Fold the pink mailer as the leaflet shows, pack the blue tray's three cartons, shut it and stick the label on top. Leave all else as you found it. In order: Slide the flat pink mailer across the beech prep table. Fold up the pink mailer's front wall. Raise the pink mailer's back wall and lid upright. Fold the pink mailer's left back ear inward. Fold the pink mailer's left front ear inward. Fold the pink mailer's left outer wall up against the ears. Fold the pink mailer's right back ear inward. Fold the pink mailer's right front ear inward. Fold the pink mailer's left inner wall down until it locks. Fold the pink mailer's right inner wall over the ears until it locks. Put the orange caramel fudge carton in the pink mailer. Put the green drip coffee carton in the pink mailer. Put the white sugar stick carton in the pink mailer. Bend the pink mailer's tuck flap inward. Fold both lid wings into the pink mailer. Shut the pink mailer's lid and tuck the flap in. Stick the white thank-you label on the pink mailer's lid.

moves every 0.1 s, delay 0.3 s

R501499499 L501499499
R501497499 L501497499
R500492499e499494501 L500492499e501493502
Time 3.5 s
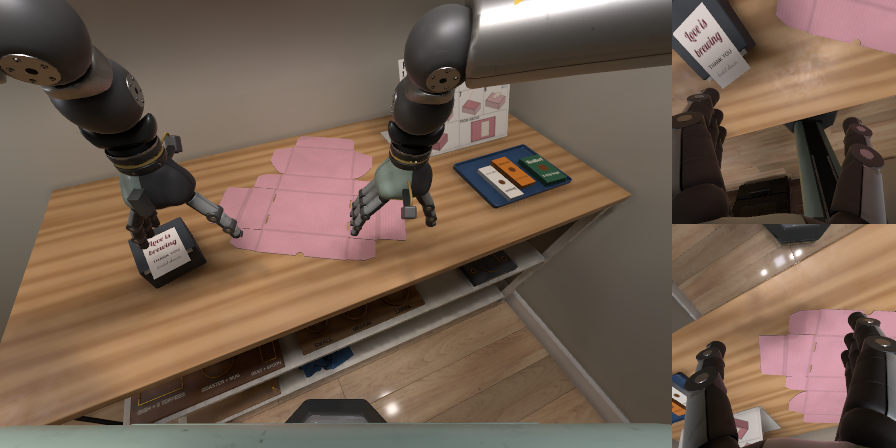C551 R524605337500600499400500500126t500425645i523574647m500574647r477574647e589510305 L436595323501600501600499501126t500576645i523426647m500426647r477426647e381502276

R500485499e499486501 L500485499e501485502
R500479499e499480501 L501479498e501480502
R501475498e500478500 L501474498e502478500
R501474498e500478499 L501474499e502477500
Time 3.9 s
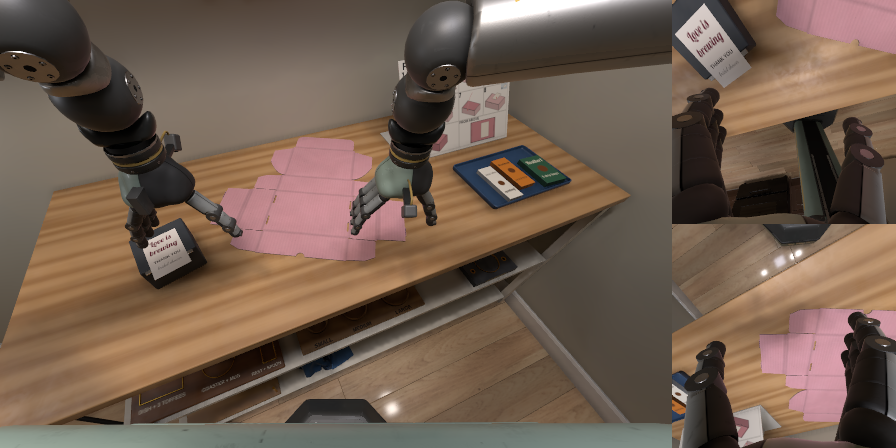C551 R524605337500600499400500500126t500425645i523574647m500574647r477574647e589511305 L436595323501600500600499501126t500576645i523426647m500426647r477426647e381503275

R501477499e499480500 L501478499e502479501
R500480499e499481501 L500480499e501480502
R500480499e499481502 L500479499e501480502
R500479499e499480501 L500478499e501479502
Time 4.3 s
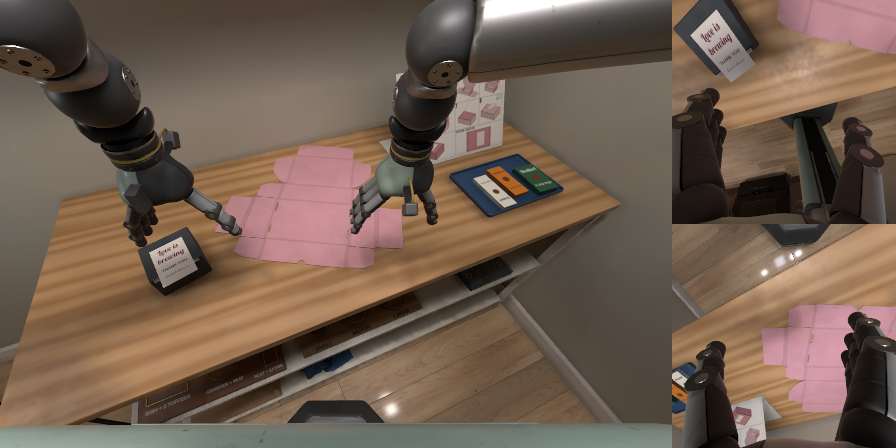C551 R524603337500600499400500500126t500425645i523574647m500574647r477574647e589510305 L436593323501600501600499501126t500576645i523426647m500426647r477426647e381503275

R501479499e499480501 L501479499e501479502
R501479499e499480501 L501480498e501480502
R501479499e499481501 L501480498e501480502
R500479499e499480501 L501479499e501480502
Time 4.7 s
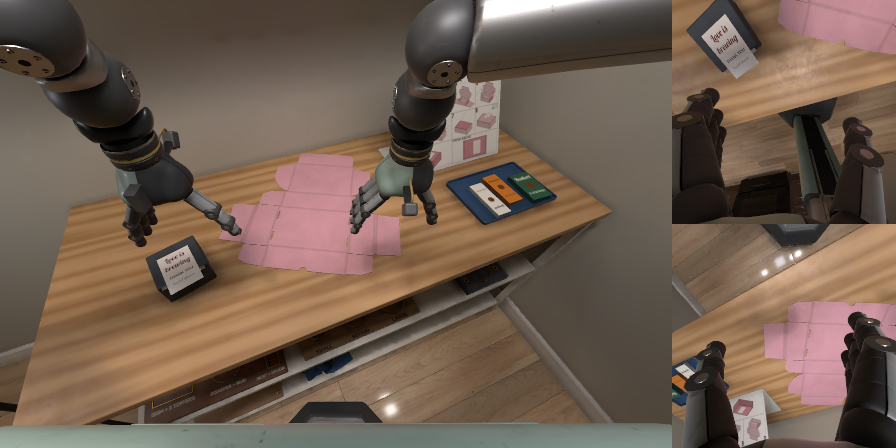C551 R524603337500600499400500500126t500425645i523574647m500574647r477574647e589510305 L436593323501600500600499501126t500576645i523426647m500426647r477426647e381503275

R500482499e499481502 L501481499e501481503
R501488499e499486503 L500487499e501485505
hold
hold
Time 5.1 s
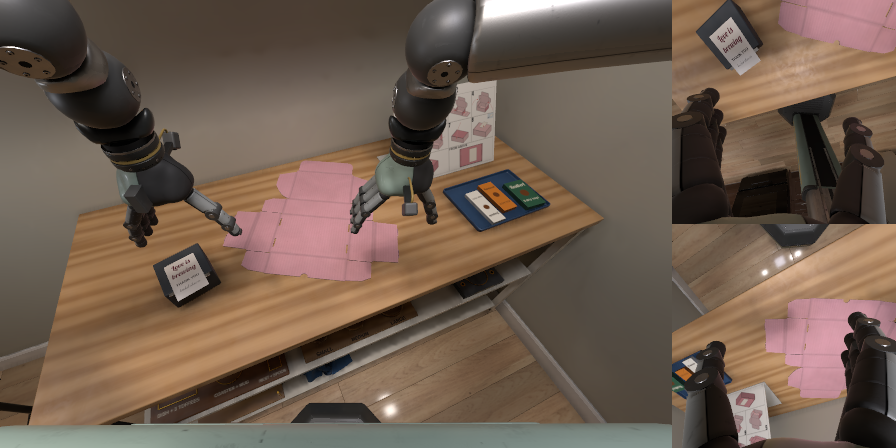C551 R524603337500600499400500500126t500425645i523574647m500574647r477574647e589510305 L436594323501600501600499501126t500576645i523426647m500426647r477426647e381503275

hold
hold
hold
hold
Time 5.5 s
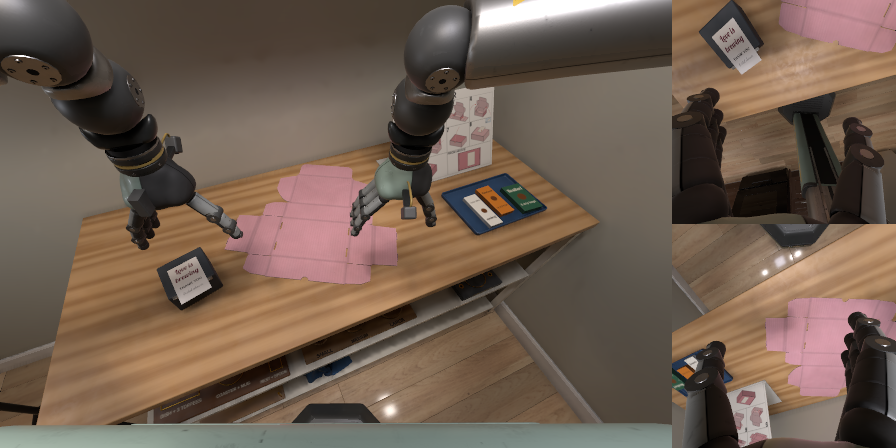C551 R524605337500600499400500500126t500425645i523574647m500574647r477574647e589510305 L436595323501600500600499501126t500576645i523426647m500426647r477426647e381502276

Lt500505497i500495497m500495497r500495497
Lt500515491i500485492m500485492r500485492
Lt500522484i500478487m500478487r500478487
Lt500522482i500478485m500478485r500478485
Li500485489m500485489r500485489
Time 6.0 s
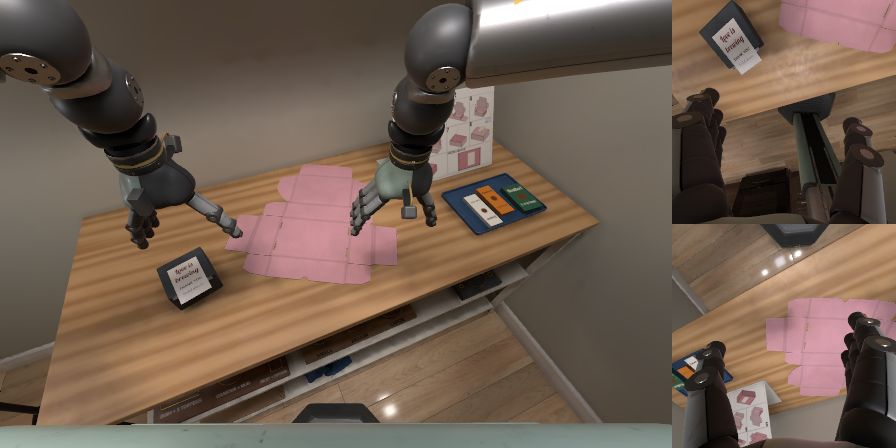C551 R524605337500600499400500500126t500425645i523574647m500574647r477574647e589510305 L436595323501600500600499501126t500576644i523425646m500425646r477425646e381502276

hold
hold
hold
hold
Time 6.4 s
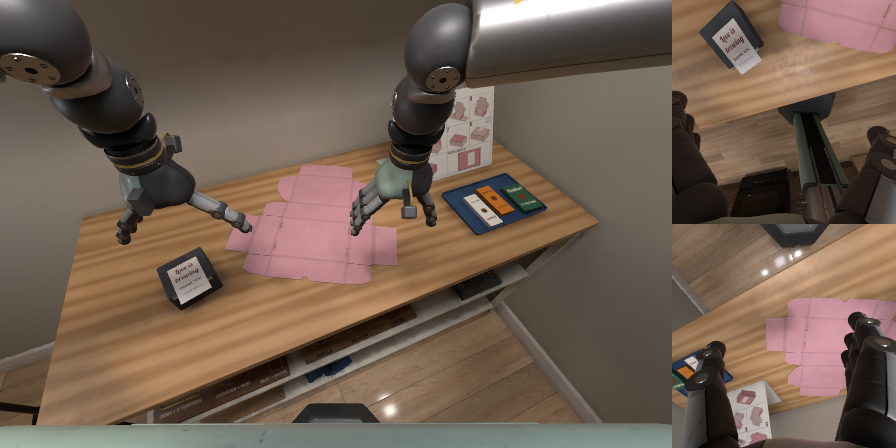C551 R524605337500600499400500500126t500425645i523574647m500574647r477574647e589510305 L436595323501600500600499501126t500598629i523401631m500401631r477401631e381502275

Rt500494497i500506497m500506497r500506497
Rt500485491i500516492m500516492r500516492
Rt500478484i500523486m500523486r500523486
Rt500478483i500521486m500521486r500521486
Rt500484487i500515489m500515489r500515489
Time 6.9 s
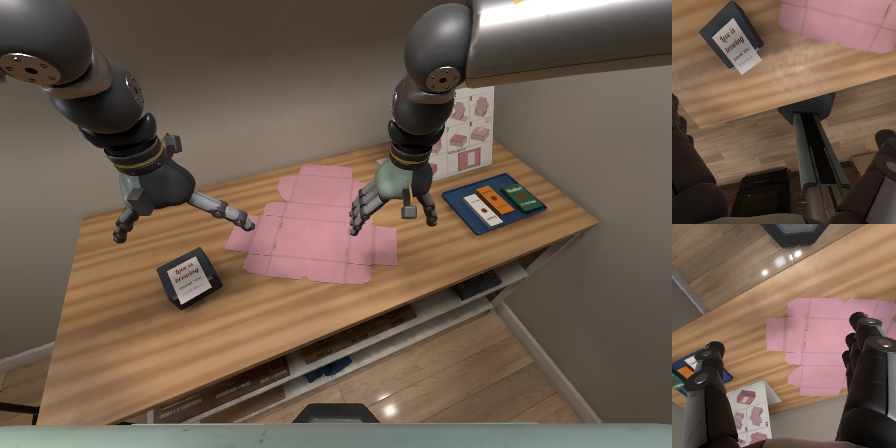C551 R524605337500600499400500500126t500422644i523577645m500577645r477577645e589510305 L436595323501600500600499501126t500601625i523398629m500398629r477398629e381502275

Rt500491492
hold
hold
hold
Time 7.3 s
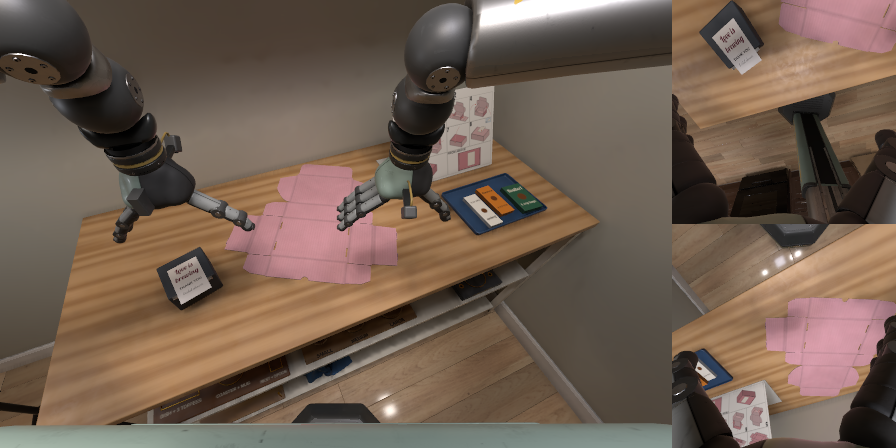C551 R524605337500600499400500500126t500400628i523601630m500601630r477601630e589510305 L436595323501600500600499501126t500601625i523398629m500398629r477398629e381502275

Rt500499499 L500499499500499500500
L498499501501497499500
L495498504502493498500
L491497507502490497500e494501493
L487497509503487496500e492501489
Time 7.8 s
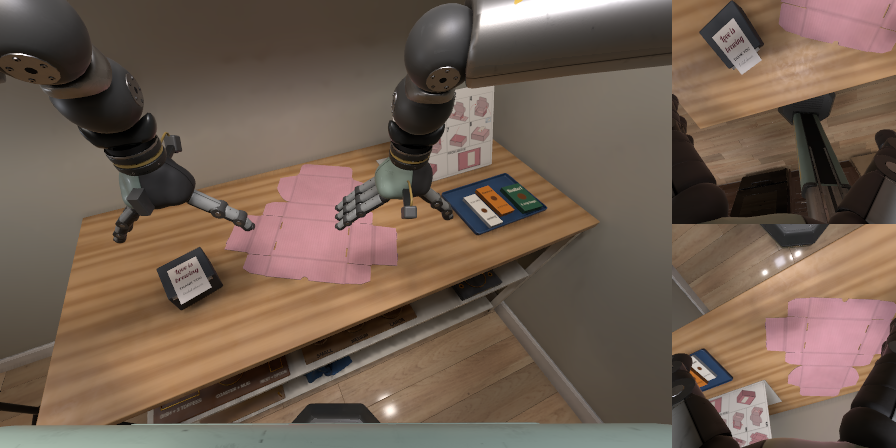C551 R524605337500600499400500500126t500398625i523602629m500602629r477602629e589510305 L436595323501600500600499501126t500601625i523398629m500398629r477398629e381502275

L484496511503484495500e489504487
L481496512504480494500e487507485
L477497514504478493500e486508483
L474497515504475492500e484511481
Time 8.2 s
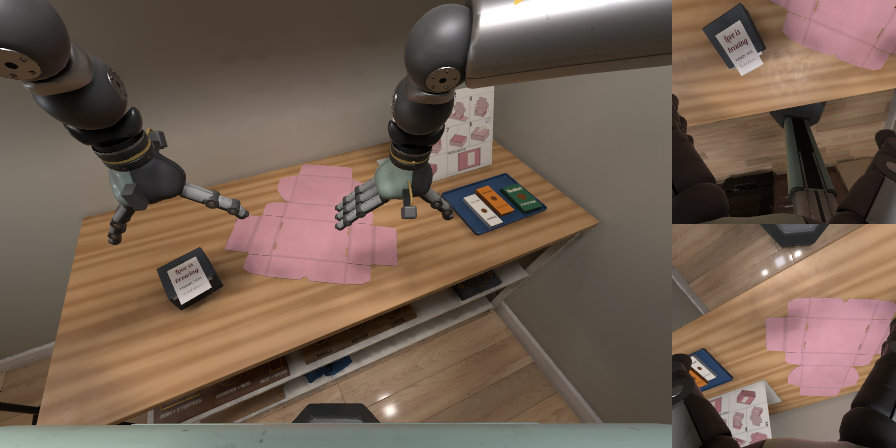C551 R524605337500600499400500500126t500398625i523602629m500602629r477602629e589510305 L432595326505600504599495515126t500601625i523398629m500398629r477398629e378504272

L471498516504473490500e482514479
L468500517504470488500e481518478
L466503516503469487500e481521478
L465506515503467485500e481525477
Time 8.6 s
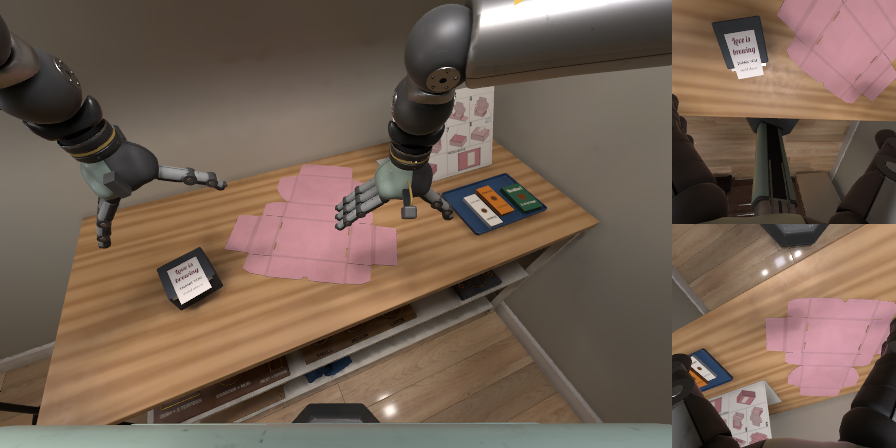C551 R524605337500600499400500500126t500398625i523602629m500602629r477602629e589510305 L422593333513598512588483545126t500601625i523398629m500398629r477398629e371507264

L464509515502466484500e481529477
L464514514501465482500e483533479
L466520514500465480500e484537481
L469526514499465479500e486541484
